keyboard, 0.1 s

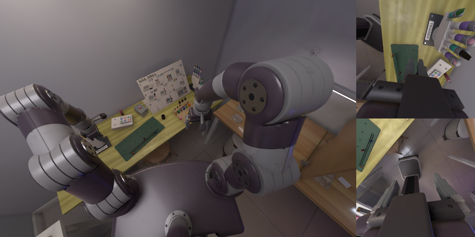R 97 561 322, 0 100 0, 99 0 14, 94. L -452 696 313, 0 100 0, -62 0 79, 12. Base. Camera 1676, 0 84 54, 100 0 0

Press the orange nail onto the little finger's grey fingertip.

L> d22 f17 s7
